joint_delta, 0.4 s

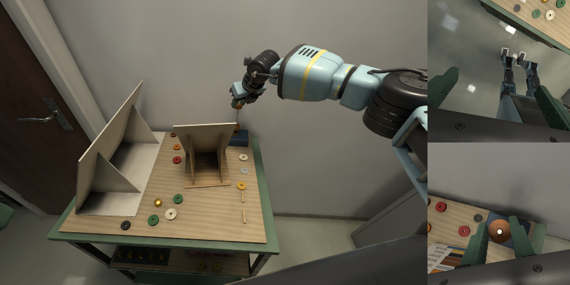R joints 112 31 -101 64 -95 56 25, 715 -236 207, 53 11 -84, 20 -98 0, 30. L joints 151 59 -91 131 -47 102 -103, 260 240 388, 0 0 -100, 0 -100 0, 110. Torso joints 483. Base. Head -12 43. Camera 139 -17 561, 72 -15 -68, -21 -98 0

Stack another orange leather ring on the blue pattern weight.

R442491482484471438513497 L499500499500499499499500 B500500500
